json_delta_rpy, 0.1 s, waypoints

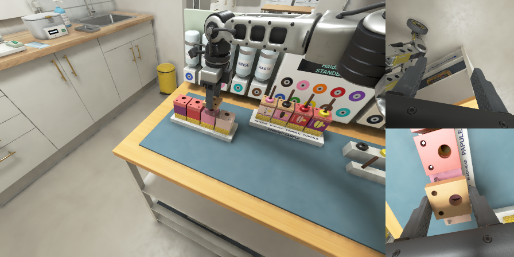R 557 -96 139, 0 0 -100, 86 -51 0, 51. L 199 421 255, 0 0 -100, 95 33 0, 64. Base. Head -3 45. Camera 121 -4 445, 71 -4 -71, -6 -100 0

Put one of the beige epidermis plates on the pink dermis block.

{"right": {"position": {"x": 0.1, "y": -1.4, "z": 0.1}, "rotation": {"roll": 0.1, "pitch": 0.0, "yaw": 0.7}, "grip": 0.38}, "left": {"position": {"x": 1.4, "y": -0.2, "z": 0.1}, "rotation": {"roll": 0.2, "pitch": 0.1, "yaw": -0.4}}, "head": {"pan": -0.4, "tilt": 0.0}}
